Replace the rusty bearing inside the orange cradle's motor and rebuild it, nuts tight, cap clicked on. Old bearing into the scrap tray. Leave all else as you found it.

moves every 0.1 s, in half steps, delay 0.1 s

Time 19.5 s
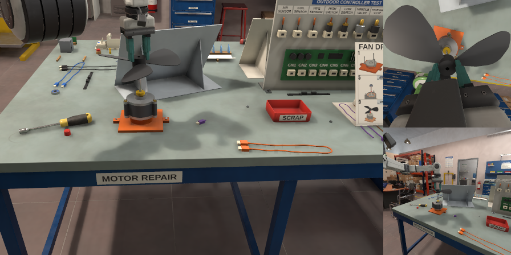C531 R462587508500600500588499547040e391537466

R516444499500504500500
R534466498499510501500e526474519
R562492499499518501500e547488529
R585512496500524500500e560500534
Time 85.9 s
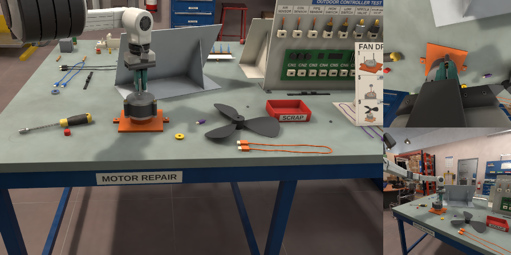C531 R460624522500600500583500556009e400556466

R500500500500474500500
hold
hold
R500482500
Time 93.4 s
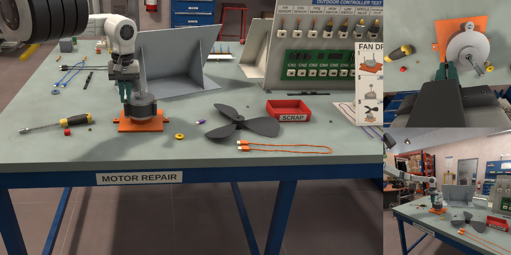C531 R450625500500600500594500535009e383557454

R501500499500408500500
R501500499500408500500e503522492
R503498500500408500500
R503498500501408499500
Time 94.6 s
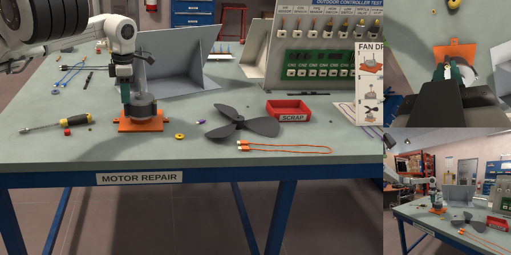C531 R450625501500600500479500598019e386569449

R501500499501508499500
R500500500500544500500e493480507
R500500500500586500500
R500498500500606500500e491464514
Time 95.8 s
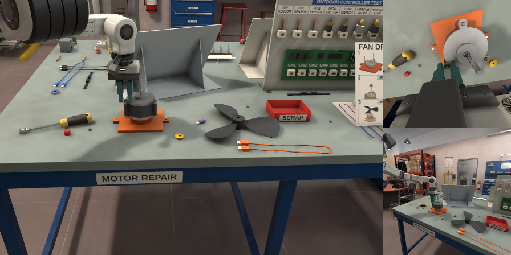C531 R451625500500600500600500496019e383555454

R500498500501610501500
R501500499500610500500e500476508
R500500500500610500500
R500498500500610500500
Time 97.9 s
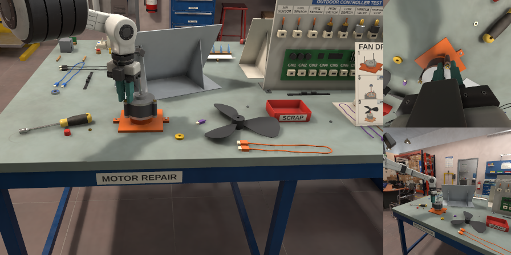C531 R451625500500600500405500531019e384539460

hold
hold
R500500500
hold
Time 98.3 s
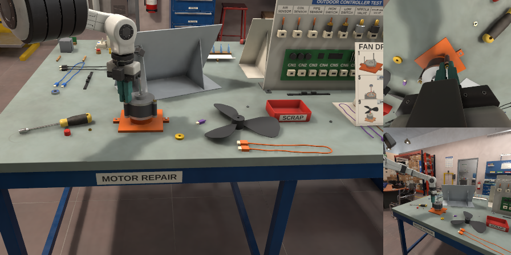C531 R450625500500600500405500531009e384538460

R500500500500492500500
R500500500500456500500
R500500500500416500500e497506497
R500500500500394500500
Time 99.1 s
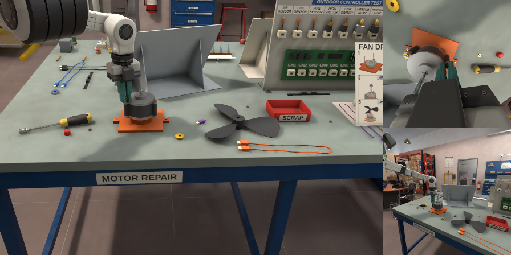C531 R450625500500600500430500429009e383542459

R500500500500392500500
R501500501500392500500e499514496
R501500501500390500500
R501500501500390500500e497514494
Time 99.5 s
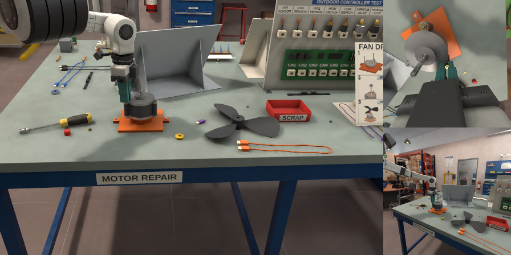C531 R450625500500600500502500400009e383546458

R501500501500390500500
R501500501500392500500
R501498501500392500500e499520493
R501498501501390499500
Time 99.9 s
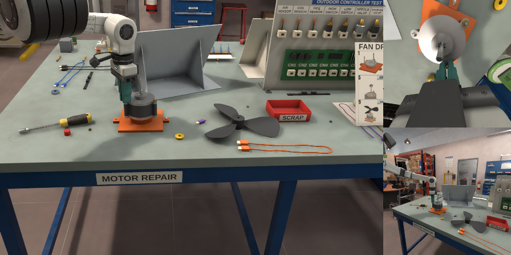C531 R450625500499600500573500431009e383550456

R501498501501390499500e499518493
R501498501501392499500
R501498501500392500500
R501498501500390500500e504526493
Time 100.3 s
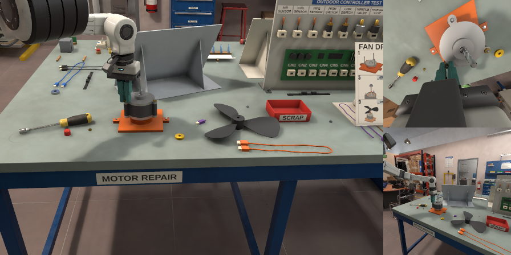C531 R450625500500600500600500494009e383553455

R501498501501390499500
R501498501501392499500e502524490
R500498503501392499500
R500498503501390499500e503528489
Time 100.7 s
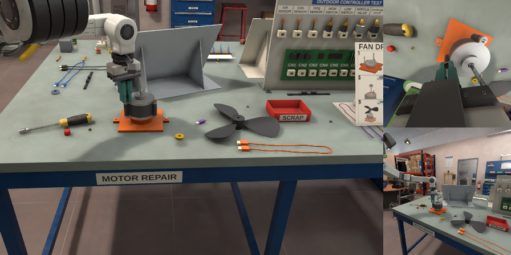C531 R451625500499600500567500574009e383560453

R500498503501390499500
R501498501500390500500e506530489
R501498501500398500510
R500498500500436500500
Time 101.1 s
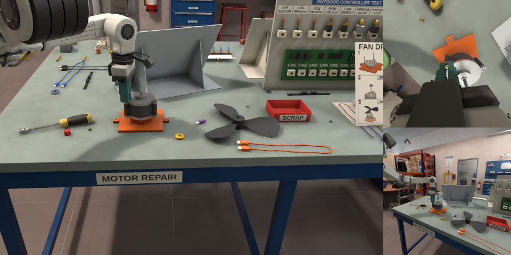C531 R451625500499600500495500600009e385567451

R500498500501476499500
hold
hold
hold
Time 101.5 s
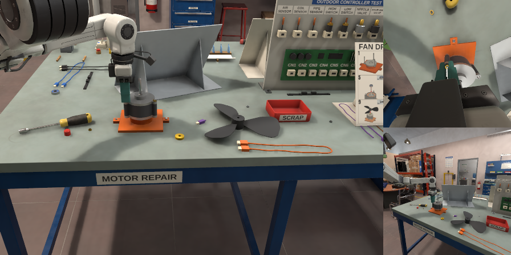C531 R451625500500600500484500599009e385568450

hold
R500500500
R500500500500508500500
R500500500500544500500e496482507
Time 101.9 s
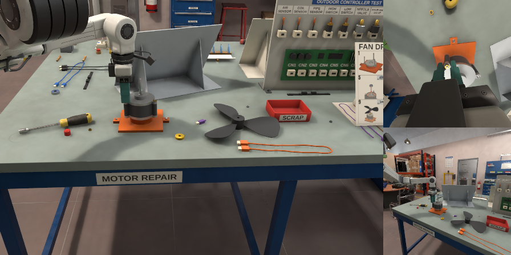C531 R451625500500600500485500599019e385568450

R500500500500584500500
R500500500500606500500e493466513
R501498499500610500500
R501498499500610500500e493466513
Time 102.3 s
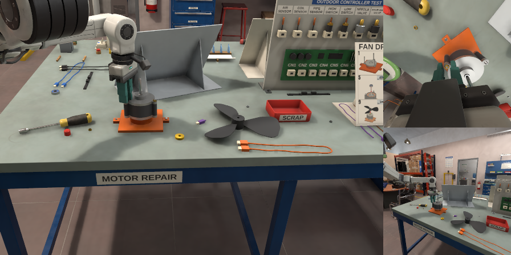C531 R450625501500600500544500590019e384563451

R500500500500610500500
R500500500500610500500
R499498499500610500500e497472508
R499498499500610500500
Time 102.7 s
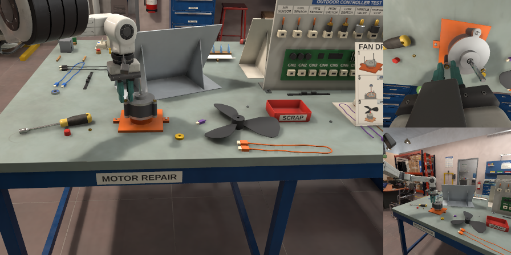C531 R451625500500600500598500521019e383555454

R500498500500610500500e498472510
R500500500500610500500
R500500500500610500500e500474508
R500500500501610499500
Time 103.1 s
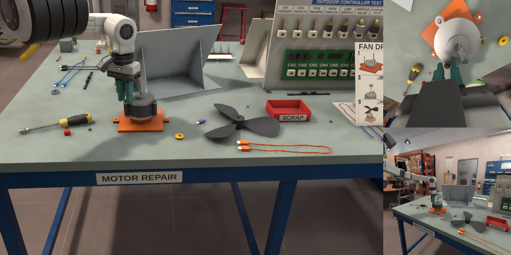C531 R450625500500600500588500453019e383551456

R500500500500610500500
R501498499500610500500e503480509
R501498499500610500500
R500500500501610499500e500478506
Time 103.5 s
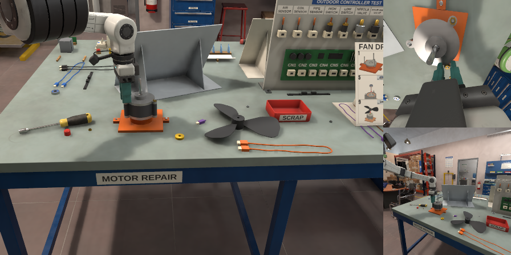C531 R451625500500600500527500404019e383547457

R500500500501610499500
R500498500501610501500
R499498499501610501500e503484506
R500498500500610500500
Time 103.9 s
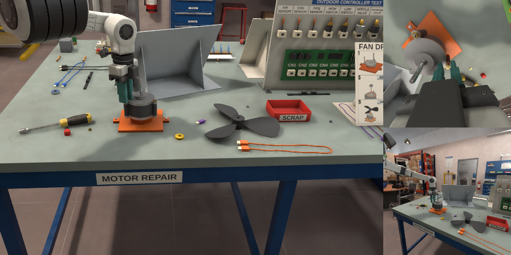C531 R451625500500600500441500419019e383542459

R500500500500610500500e501484504
R500500500500610500500
R500498500500610500500
R500500500500610500500e500486503
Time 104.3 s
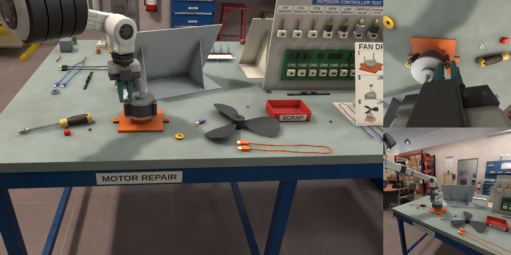C531 R451625501500600500401500487019e384540460

R500500500500604500500e501498501
R499500499500566500500
hold
R501498499
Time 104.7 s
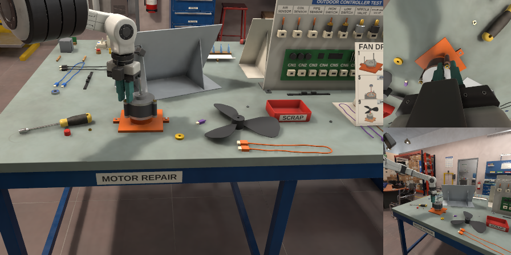C531 R450625500500600500406500535019e384540460

R501498499500500500500
R500500500500500500481
R500500500
hold
hold
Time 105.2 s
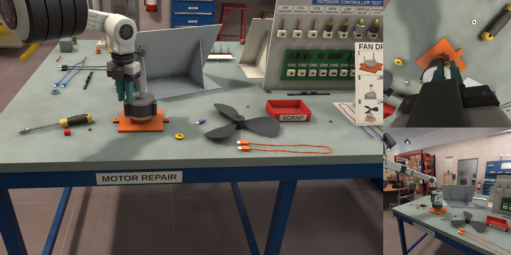C531 R450625500500600500406500535019e384540460

hold
hold
R500500500500494500500
R500498500500456500500
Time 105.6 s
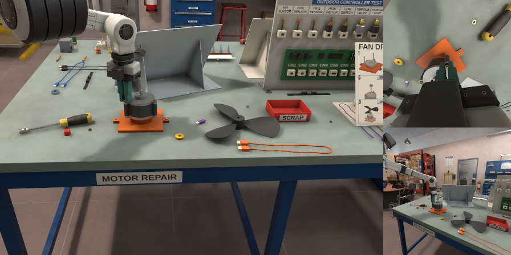C531 R451625500500600500406500535009e384540460

R500498500500414500500
R500498500500394500500e494510494
R500498500500390500500
R500498500500390500500
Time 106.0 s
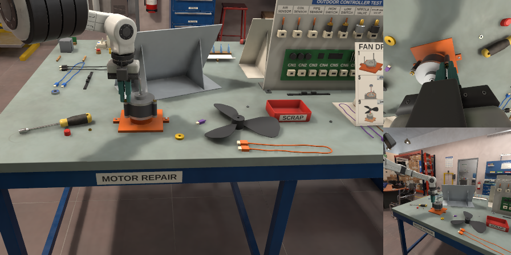C531 R450625500500600500403500475009e383542459

R501498499500390500500e497514494
R501498499500390500500
R501498499500390500500e499514496
R501498501500390500500
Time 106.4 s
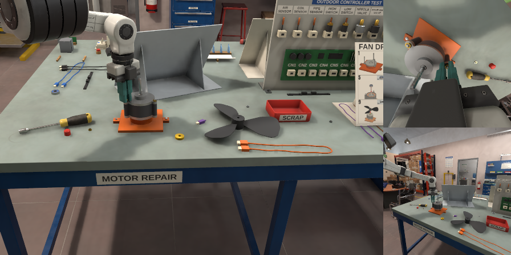C531 R450625500500600500442500418009e383545458

R501498501499390499500
R501498501499390499500e499518493
R501498501500390500500
R501498501500390500500
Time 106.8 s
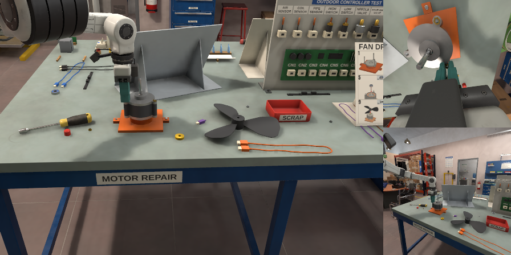C531 R450625500500600499529500404009e383550456

R501498501501390499500e500524492
R501498501501390499500
R501498501500390500500e502522493
R501498501500390500500
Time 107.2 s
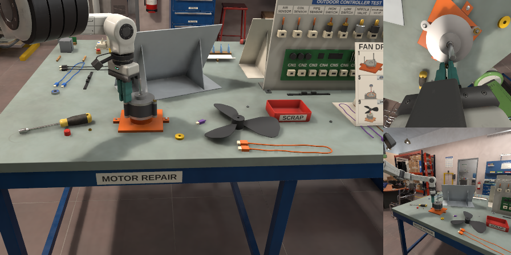C531 R450625500500600500589500454009e383555454

R501498501500390500500e503524492
R501498501501390499500
R501498501501390499500e503528489
R500498503500390500500
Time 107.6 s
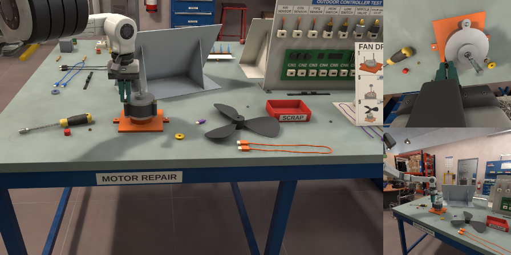C531 R450625500500600500595500532009e383561452

R500498503500390500500e506530489
R500498503500390500500
R500498503501390499500e507532487
R500498503501388499500
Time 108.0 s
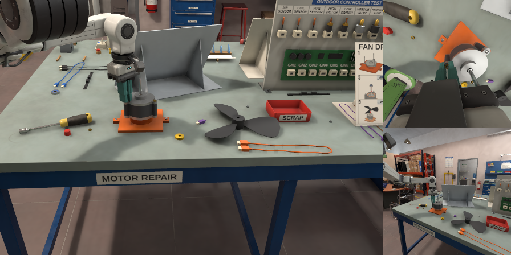C531 R451625500500600499542501591009e385568450

R500498503500396500510e510532487
R499498501500434500500
hold
R500498500
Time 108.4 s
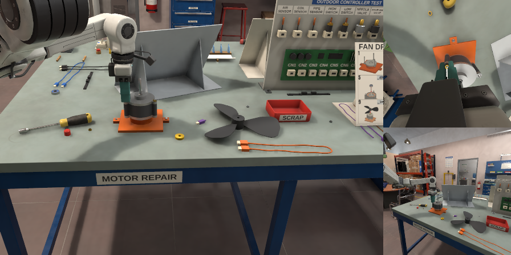C531 R450625500500600500484500599015e387572448

R501500499500508500500
R501500499500544500500
R500500500501586499500e488470511
R500498500501606499500
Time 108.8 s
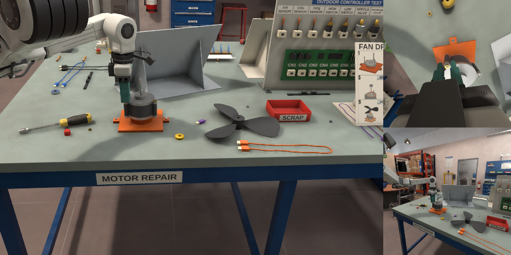C531 R451625500500600500505500600019e385569449

R500498500501610501500
R501500499501610501500e491464514
R500500500500610500500
R500498500500610500500
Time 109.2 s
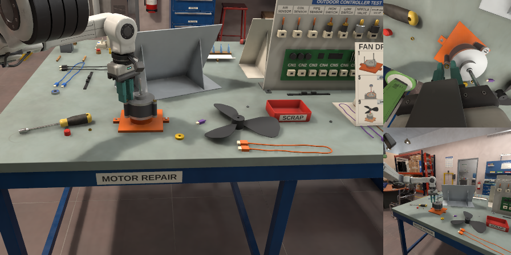C531 R451625500500600501576500565019e384562452

R500498500500610500500e497470511
R500500500500610500500
R500500500500610500500e497468511
R500500497500610500500
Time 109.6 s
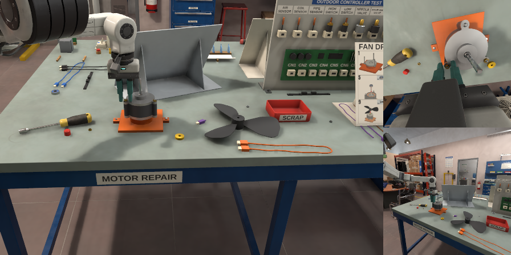C531 R451625501500600500600500491019e383556454

R499498499500610500500
R500498500500610500500e500476508
R501498501500610500500
R500500500500610500500e500474508
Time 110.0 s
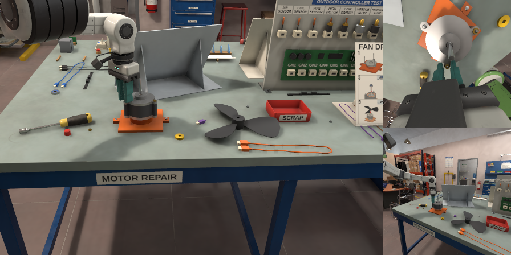C531 R450624501500600500562500422019e383551456

R500500500500610500500
R499498499500610500500
R500498500501610499500e500480506
R500500500501610499500
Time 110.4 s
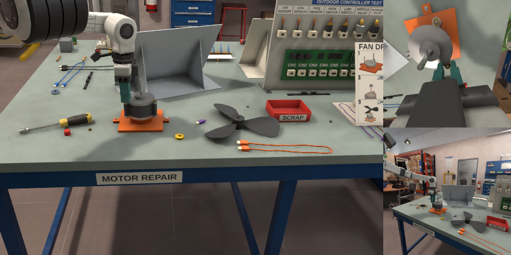C531 R451624500500600500487500401019e383546457

R501500499500610500500
R499500499500610500500e503484506
R500500500500610500500
R500498500501610499500e504482507
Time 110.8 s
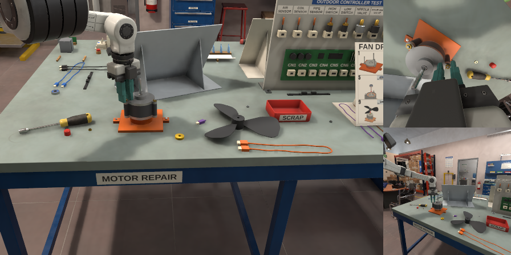C531 R450625500500600500419500441019e383543459

R500498500501610499500
R500498500501610499500
R500500500500602500500e501484504
R500500500500566500500
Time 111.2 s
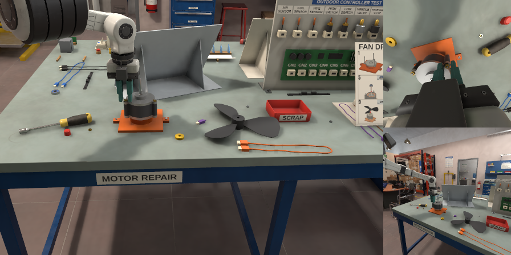C531 R451625501500600500401500516019e384540460

R500498500500526500500
hold
hold
R501502499500498500481
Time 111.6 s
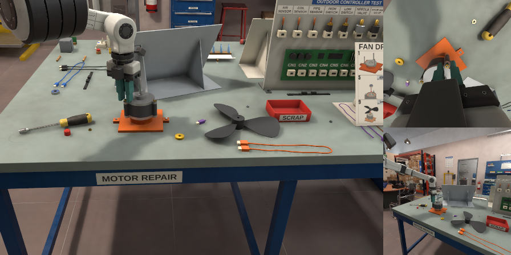C531 R451624501500600500407500536019e384539460

hold
hold
R500500500500492500500
R500500500500456500500
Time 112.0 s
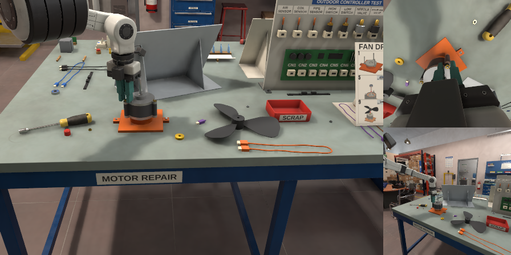C531 R451625501500600500406500535010e384540460

R500500500500414500500
R500500500500394500500e499514496
R500500500500390500500
R501500499500390500500e499514496
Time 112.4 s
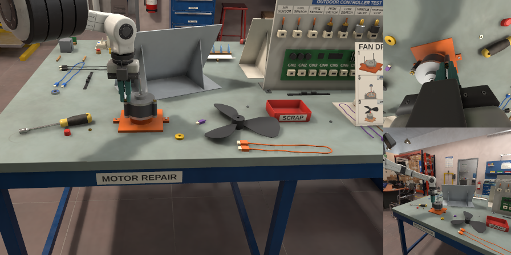C531 R450625501500600500403500475009e383542459

R501500499500390500500
R501500499500390500500e499514496
R501500499500390500500
R503500500499390499500e497516494
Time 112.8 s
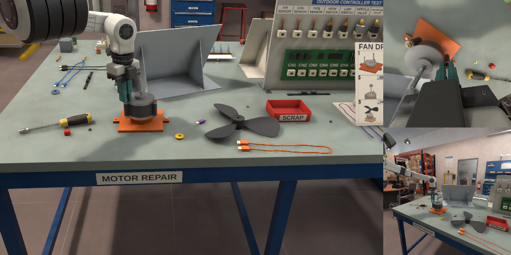C531 R450625500500600500451500413009e383546458

R503500500499390499500
R503500500500390500500
R501498501501390499500e499518493
R501498501501388499500
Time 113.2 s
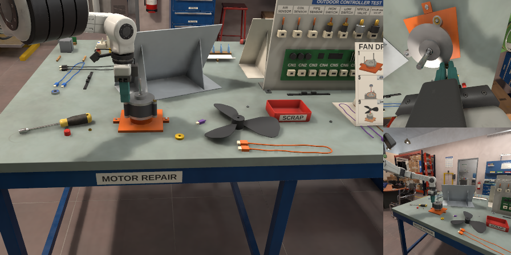C531 R450625500499600500529500404009e383550456

R501498501501388499500
R501498501500390500500e500524492
R501498501500390500500
R501498501500390500500
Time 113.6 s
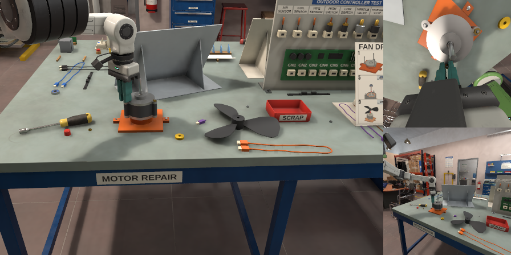C531 R450625500500600500589500455009e383555455

R501498501501390499500e502526490
R501498501501390499500
R501498501500390500500e504528490
R500498503500390500500
